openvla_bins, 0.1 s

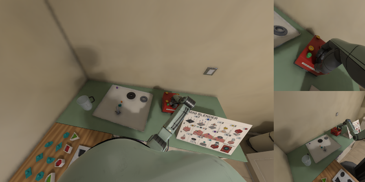R 347 131 870, 0 65 76, 19 -75 63, 28, tips 19 32 148, 31 79 150, 8 79 150, -14 52 68. Base. Head -29 49. Camera 893, 0 -65 -76

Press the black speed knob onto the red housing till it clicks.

128 128 128 128 128 128 65 128 128 128 128 128 128 128 128 128 128 127 131 128 128 128 128 128
